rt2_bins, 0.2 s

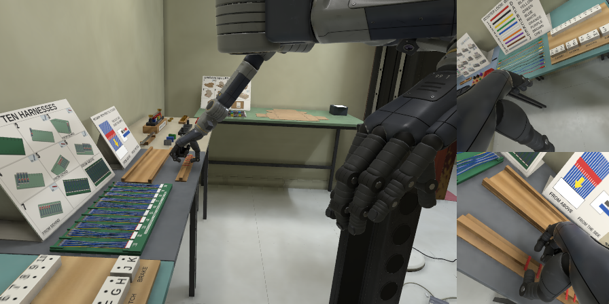R 321 -525 19, 0 0 -100, 96 -29 0, 20, tips 17 22 107, 17 71 108, 7 43 75, -10 40 66, -22 39 60. L 302 380 274, 0 0 -100, -100 0 0, 96, tips 15 12 123, 21 -106 124, 4 -106 125, -13 -107 122, -28 -104 102. Base. Camera 559 603 411, -33 -90 -28, -94 33 4

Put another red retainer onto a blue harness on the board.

0 128 128 122 126 128 124 202 128 128 128 128 128 128 128 128 128 128 128 128 128 128 128 128 128 128 128 128 128 0 128 128 128 128 128 128 128 128 128 128 128 128 128 128 128 128 128 128
